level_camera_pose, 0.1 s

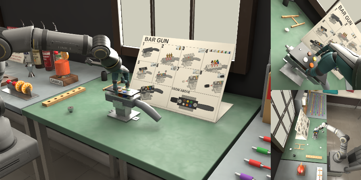R -69 391 990, 0 100 0, 61 0 79, 33, tips 13 7 105, 12 68 105, 5 38 53. Base. Camera 1284, -2 37 93, 100 5 0
R483598498500600500561500579033t500500500i500500500m500500500 B500500500

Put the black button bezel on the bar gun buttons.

R483599498500600499561500579018t501519498i501482497
